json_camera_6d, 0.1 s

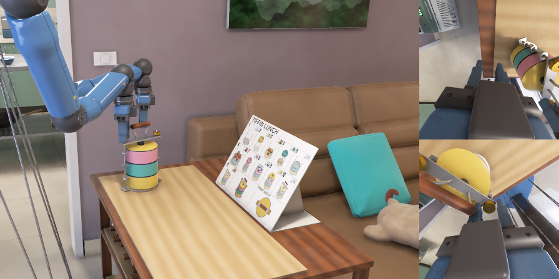R -302 -9 1702, -3 95 30, -1 30 -95, 36. L -264 -63 1912, -4 95 31, 22 31 -92, 32. Base. Camera 1539, 3 -95 -31
{"right": {"position": [-0.302, -0.009, 1.702], "rotation": [1.000, 0.031, -0.003, -0.012, 0.304, -0.953], "gripper": 0.036}, "left": {"position": [-0.264, -0.063, 1.912], "rotation": [0.974, -0.036, 0.222, 0.222, 0.310, -0.924], "gripper": 0.032}, "base": [0.000, 0.000, 0.000]}

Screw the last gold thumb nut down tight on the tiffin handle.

{"right": {"position": [-0.302, -0.007, 1.703], "rotation": [0.968, -0.050, 0.246, 0.249, 0.301, -0.920], "gripper": 0.042}, "left": {"position": [-0.264, -0.063, 1.913], "rotation": [0.974, -0.036, 0.222, 0.222, 0.310, -0.925], "gripper": 0.032}, "base": [0.000, 0.000, 0.000]}
